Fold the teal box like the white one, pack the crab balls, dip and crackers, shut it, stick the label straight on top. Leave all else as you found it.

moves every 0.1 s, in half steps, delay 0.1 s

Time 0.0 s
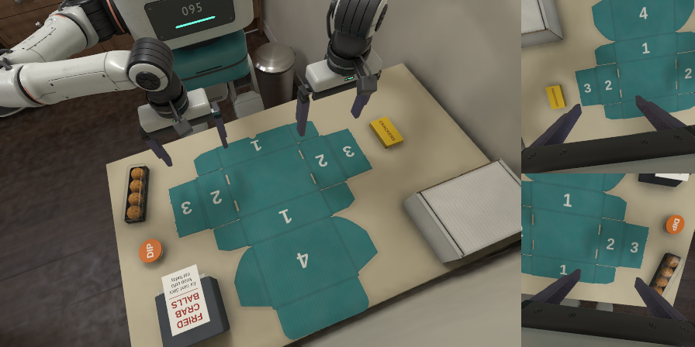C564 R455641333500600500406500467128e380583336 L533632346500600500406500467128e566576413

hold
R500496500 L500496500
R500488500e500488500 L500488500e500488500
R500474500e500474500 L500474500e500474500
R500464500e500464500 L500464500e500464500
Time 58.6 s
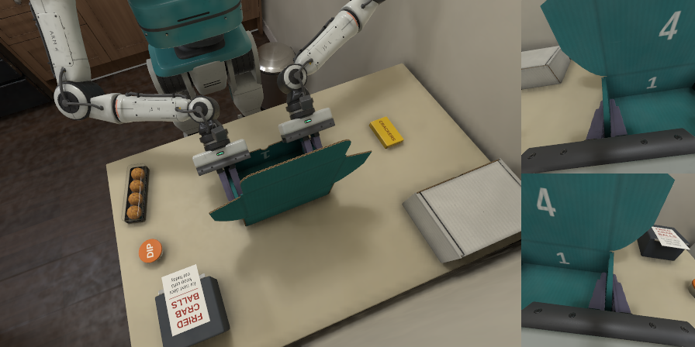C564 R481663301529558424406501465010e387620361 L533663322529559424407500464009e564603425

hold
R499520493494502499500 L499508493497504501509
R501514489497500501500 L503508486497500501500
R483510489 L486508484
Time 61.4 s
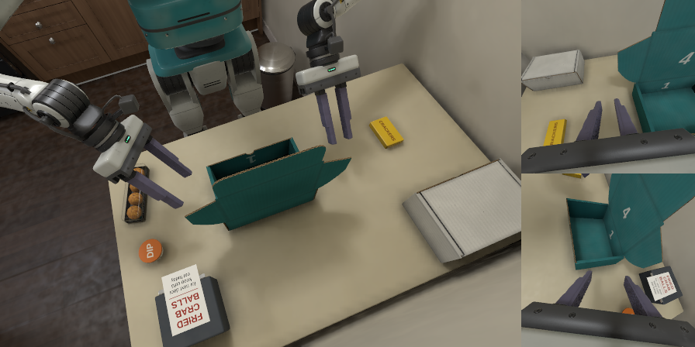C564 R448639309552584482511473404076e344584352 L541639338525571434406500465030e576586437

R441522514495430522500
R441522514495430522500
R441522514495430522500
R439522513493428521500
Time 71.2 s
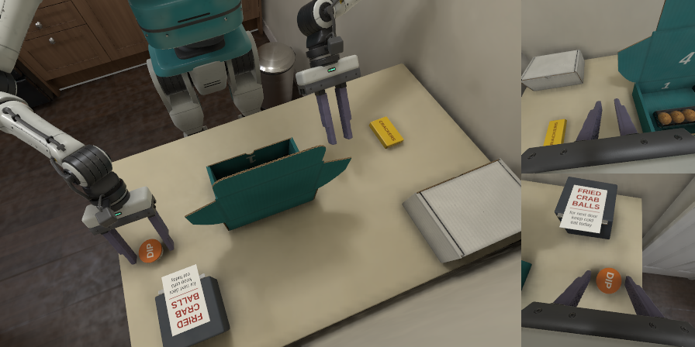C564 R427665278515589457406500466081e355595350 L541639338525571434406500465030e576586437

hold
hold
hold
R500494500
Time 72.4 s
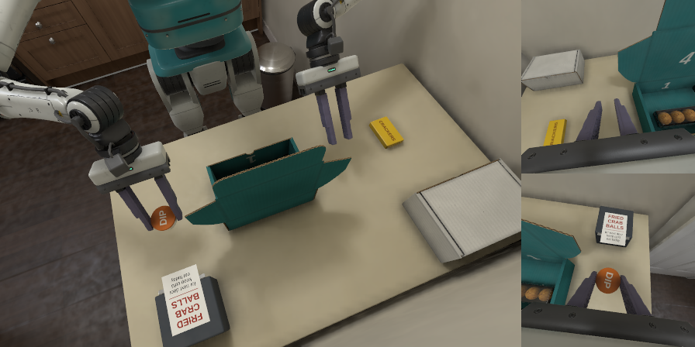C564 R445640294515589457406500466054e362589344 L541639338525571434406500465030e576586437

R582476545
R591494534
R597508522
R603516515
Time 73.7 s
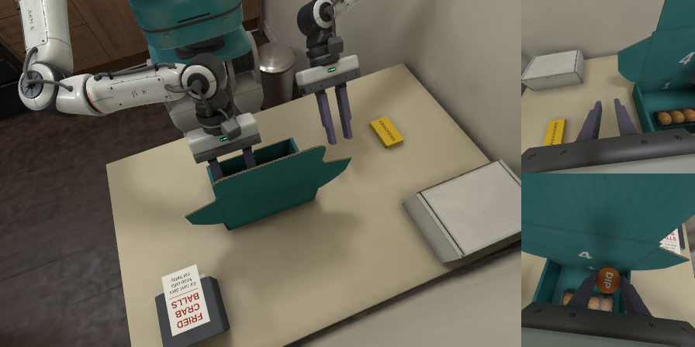C564 R483641305515589457406500466054e399592340 L541639338525571434406500465030e576586437

R502574496 L551520527523556490540
R502584501 L559518533526564489540e522428570
R500576500 L556516531525560491540e512444549
R498562499 L554514531523558490540e506464532
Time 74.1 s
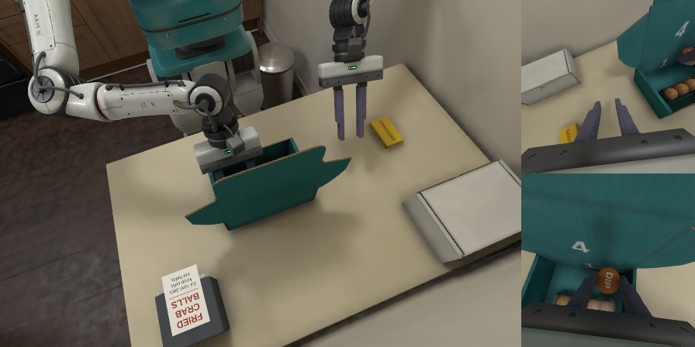C564 R484655305515589457406500466054e399599343 L551642343506580440400509503055e580573451

R500544500 L553518532523558490540e503474515
R500526500 L557518534524560488531e502486501
R500510500 L560518536527562487500
R500502500500500500509 L561520539527566487500
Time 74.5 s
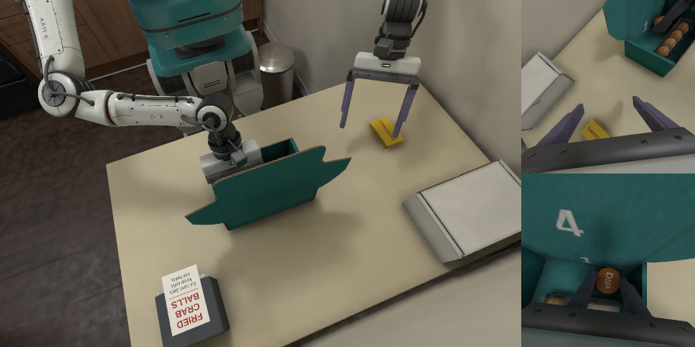C564 R484664305515589457406500466054e399601345 L564646350490590457413513547115e580570452

L563518540526566489500
R500478500 L565518541526566489500
R500438500 L567518540527566487500
R501410498e498462478 L553512532522552489500
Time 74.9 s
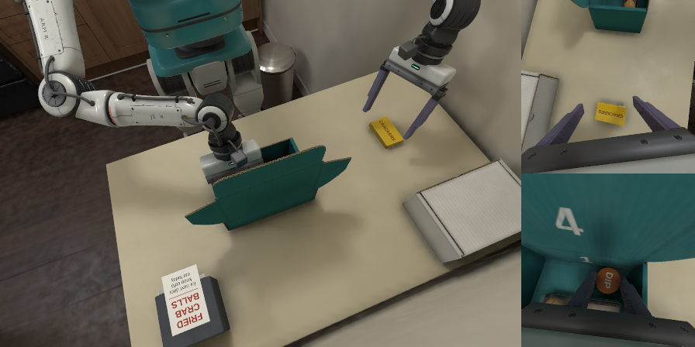C564 R484661305515589457406500466057e399599344 L578650359482597483447505585115e580572442

R498404499e500456478 L526504516510524494500
R484418501e489466483 L507502504504506497500
R462442500e466478487 L500502500501500498500
R437470496e439490491
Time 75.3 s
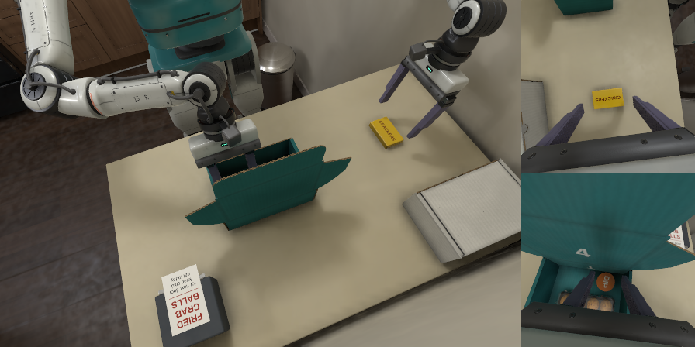C564 R482643305516589457406500466063e398593340 L583651362483598494463500593115e579572439

R414488496
R402498498
R400502497
R403502496
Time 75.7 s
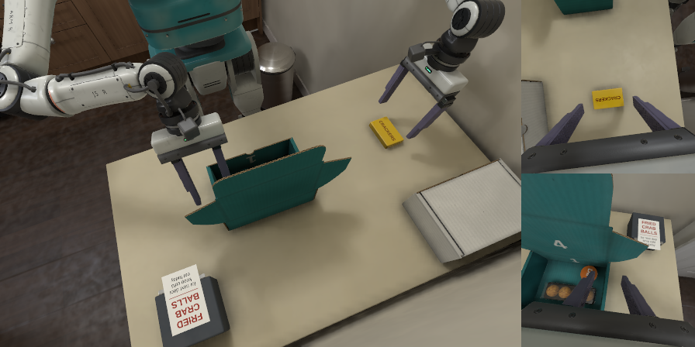C564 R462639304516589457406500466063e375592341 L583651362484598493462500593115e579572439

R403500496
R424500499
R464502499e466488509
R494502499
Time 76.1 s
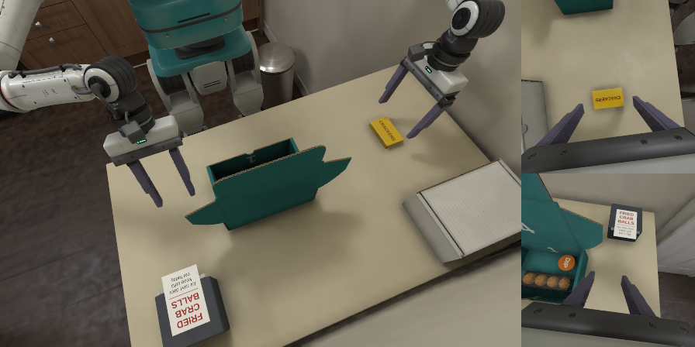C564 R445639304516589457406500466063e361591345 L583651362484598493462500593115e579572439

hold
L500500500
L498520499500502500500
L493556496500504500500
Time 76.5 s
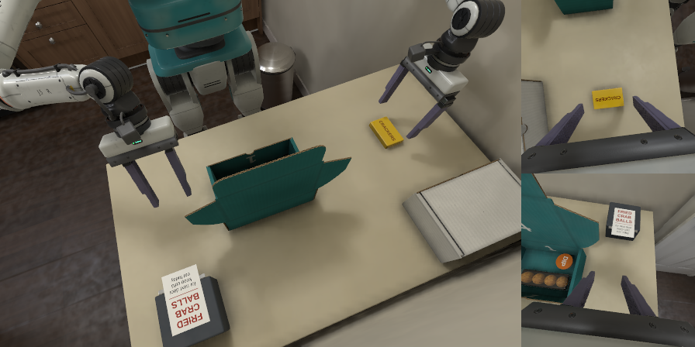C564 R444639303515589457406500466063e360590345 L583651362484598493462500593115e579572439

L491574495500504500500
L493564496
L495542497498502499469
L496518498
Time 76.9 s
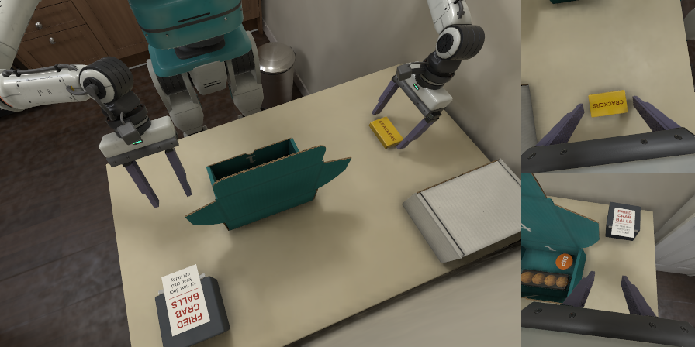C564 R444639303515589457406500466063e360590345 L582665361483598494465500594115e578578436

hold
hold
hold
hold
hold
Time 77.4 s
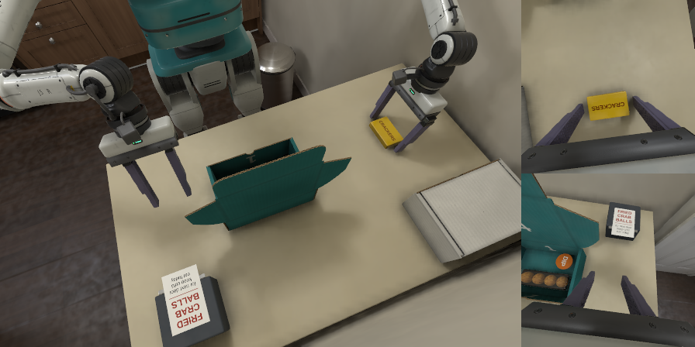C564 R444639303515589457406500466063e360590345 L581667361484598493465501594112e578578436

hold
hold
hold
L496478500500494500500e504484505
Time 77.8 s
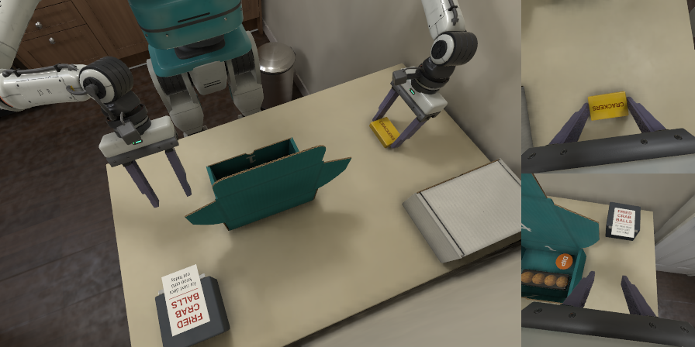C564 R444639303515589457406500466063e360590345 L581666361484598493465501594086e578578436

L489438499500486500500
L467418498500476500500
L436430498502464501500
L414448491502456501500
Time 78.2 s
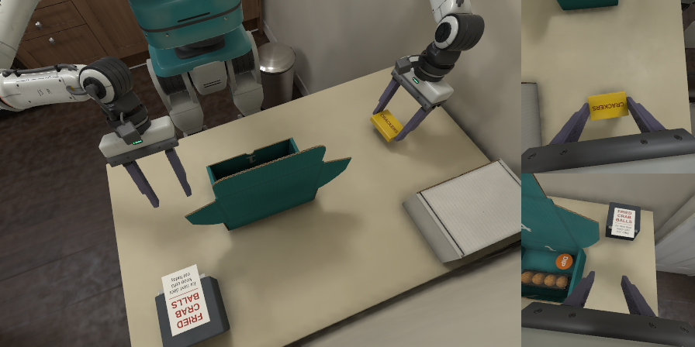C564 R444639303515589457406500466063e360590345 L576654361485598491452501588086e580572441

L405460484500452500500
L403470474502452501500
L404476459501450503500e493498453
L406482446501450503500e487500434
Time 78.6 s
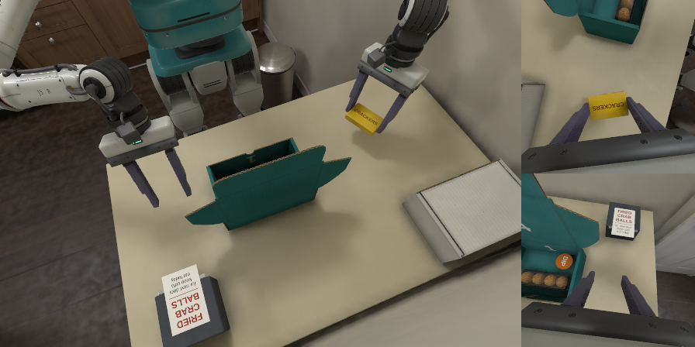C564 R444639303515589457406500466063e360590345 L555645356489599487425501566086e579571436

L408486443499450502500e481502424
L408486443499450502500
L408484443500452500500
L408484443502452501500
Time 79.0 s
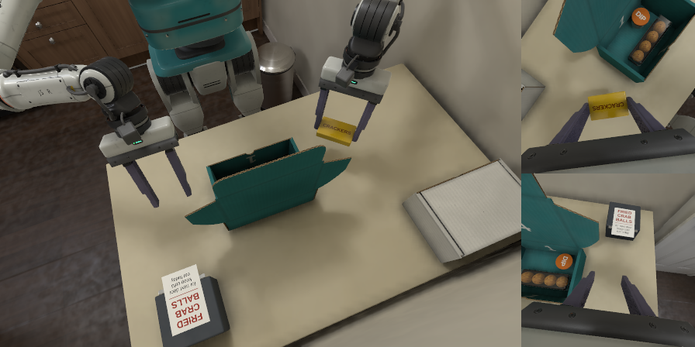C564 R444639303515589457406500466063e361590344 L535642344495598483406500533086e573572419

L408486443499450502500
L415492438499450502500
L427500428499452502500
L437508417499452502500
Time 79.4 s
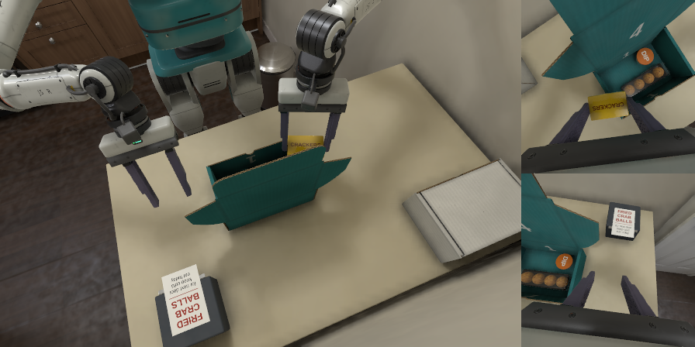C564 R444639303515589457406500466063e361590344 L516640330501599483400500497086e560573399

L443516411500450500500e410502421
L457514430500462500500
L482506466497482501500
hold
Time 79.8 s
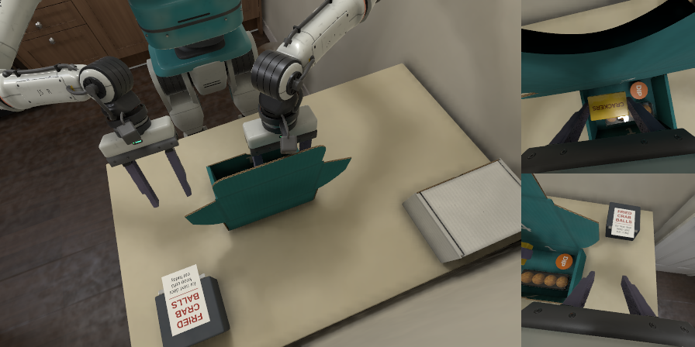C564 R444639303515589457406500466063e361590345 L505642315506599485406500467086e545574386

hold
L500500500
R498496490500484496473 L498520499
R496488473497458492500 L501556498
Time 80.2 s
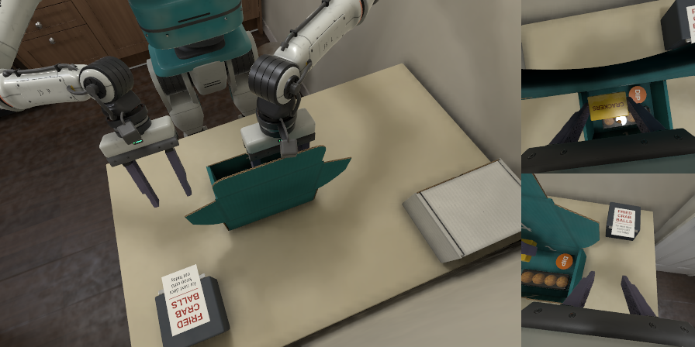C564 R444639303516589457407500464063e359589345 L505643314505598483406499466086e545575387

R494480463495438488500 L501582498
R494478461494432486500 L501586498
R499476463495432484500 L500574500
R504476466492432485500 L500554500
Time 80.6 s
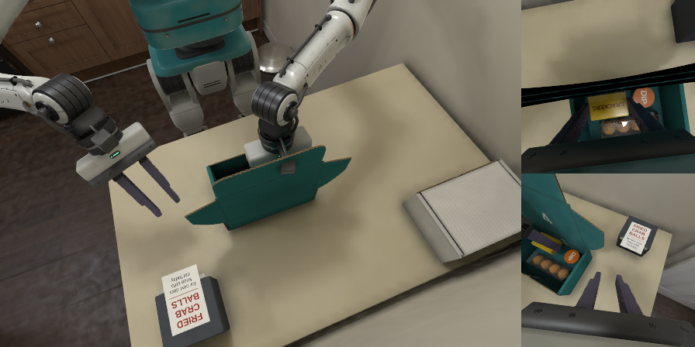C564 R443635296541585468432506427036e347584350 L505660314505599484406500466086e542584387

R513476471492432485500 L500532500
R520478474493432487500
R531476480491430486500 L501502498501500498512
R538476484492430485500 L503500499
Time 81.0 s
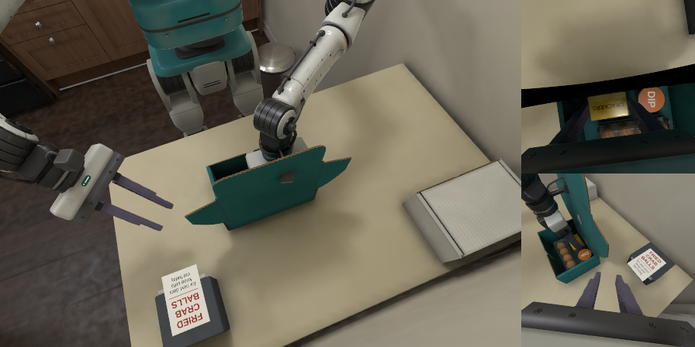C564 R445631290560579488471507405036e350584348 L505666314505598483406499466086e541586388

R539478486494436486500 L500480500e505484498
R536480487493442487500 L500446500e514468498
R531484489494448490500 L500420500e518460500
R517490493494468495500 L502406501e516458499
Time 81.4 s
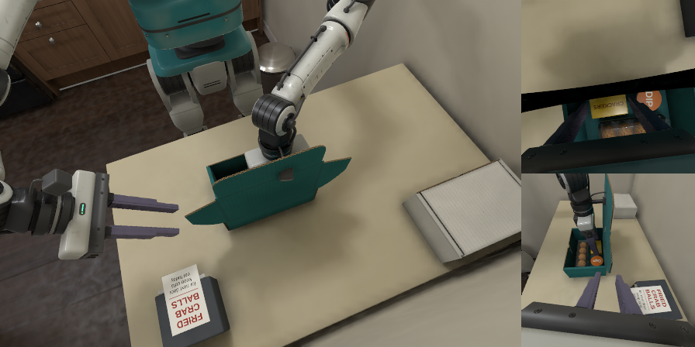C564 R455625286567571520525503403036e375582337 L505658314506598484406500466098e543580387

R505498498496490498500 L504400505500504500460e517450498
L524404519503524499460
L549416535506548497460
L567426544508562497460
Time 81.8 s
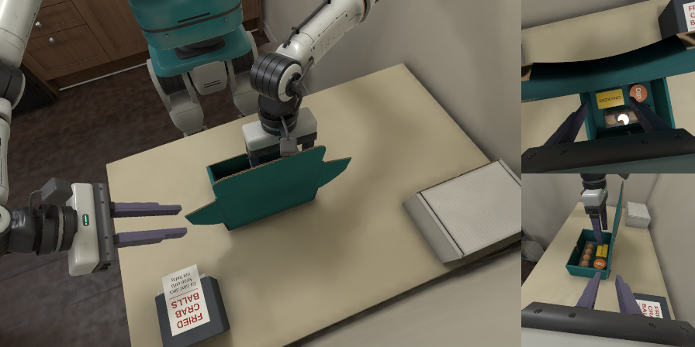C564 R456624286567570525534501406036e378581337 L507639316505598483404501474087e548572388

L569430550509568496470
L571430551509570496500
L571430551511570497500
L571434546511570497500
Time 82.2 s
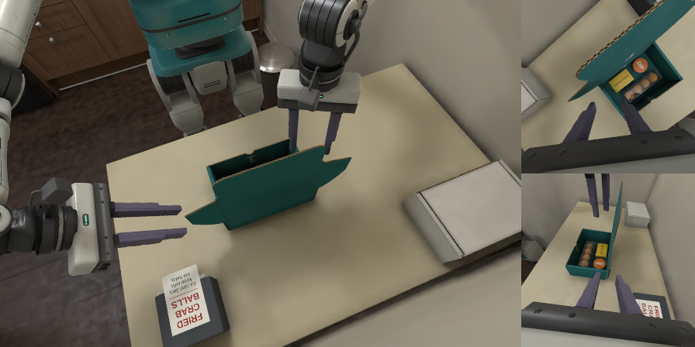C564 R456624286567570524534501406036e378581337 L524621327500599488405504530050e563563401

L567442535509570496500
L558470501509570496500e501476503
L549500462509570496500
L540524433509568496500
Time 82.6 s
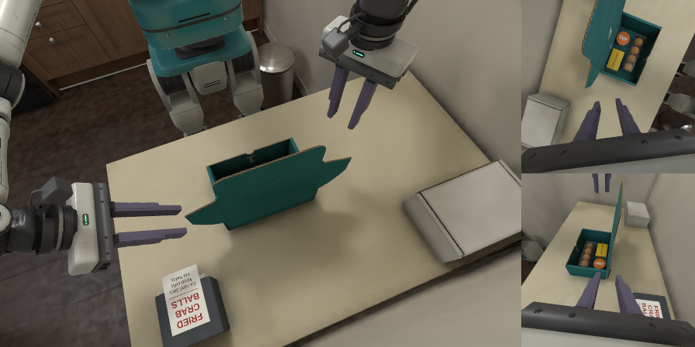C564 R456624286567571524534500406036e378582337 L538612331498600496433502574036e563559402

L536536419507564495500
L523530440505544496500
L509514473499518497500
hold
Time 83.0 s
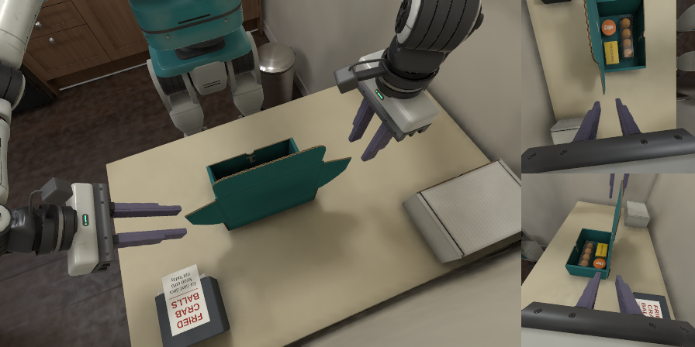C564 R456624286567571524534501406036e377582337 L544617318499600502466498594036e553559391

hold
R510510503 L485510494500500500500
R520522506502500501500 L472518490
R522526509 L466520487
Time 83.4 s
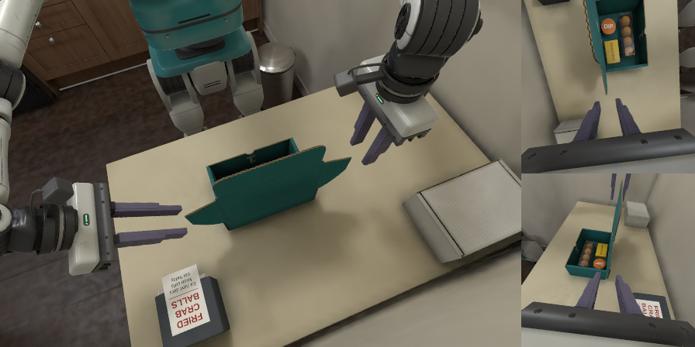C564 R457626286567571524534501406036e379583337 L542619317499600501466499594036e552560390

R522524509 L468518488
R522524509502500501500 L467518490502500501500
R520524508502500501464 L471518491502500501464
R513516505e506498501 L482512495
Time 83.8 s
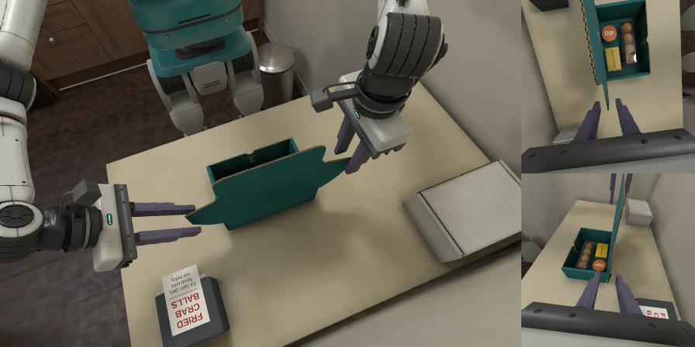C564 R462631288566571526534502406036e382585337 L535623314499600502466498594036e547562387

Re503494499
hold
hold
hold
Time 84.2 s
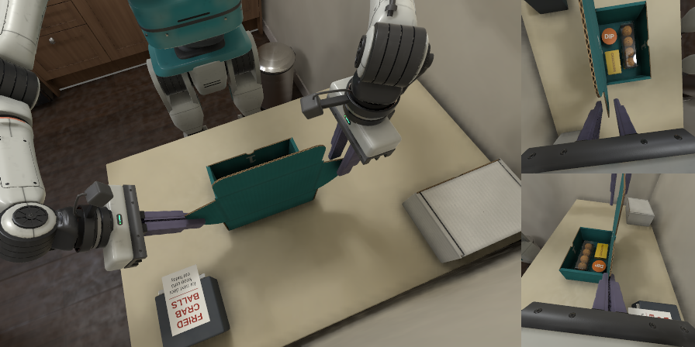C564 R463632289566571525534502406002e382585337 L534624314499600502466498594006e547562387

hold
hold
R500500500500502500500 L498500499500498500500
R498502504500514500500 L498500504501486498500
R497502510500528500500 L495500509501472498500
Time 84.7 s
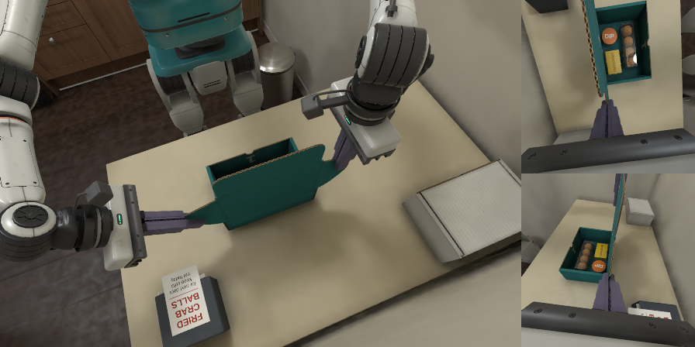C564 R463632289566571524532502405002e379586338 L534624314499600502464498593002e547562387

R495502518499542502500 L491500513501458498500
R495502522501552503500 L489500517501448498500
R498502526501556503500 L486500518503442499500e511496508
R501502528501560503500 L484500517503438499500
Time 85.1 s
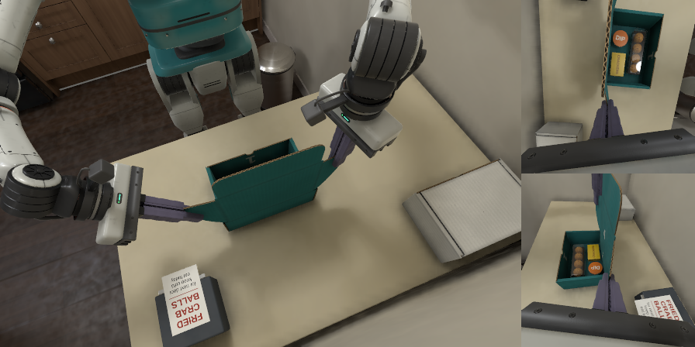C564 R463632292570571500498501400002e359590345 L532624317499600501436499577002e551563389

R506504528501560503500e458504523 L482500513503436499500
R509504530503560504500e490528519 L483498511503436499500
R512508529497558501500e512550520 L479500514498438499500
R512512529490558497500e525562522 L475504518488440496500
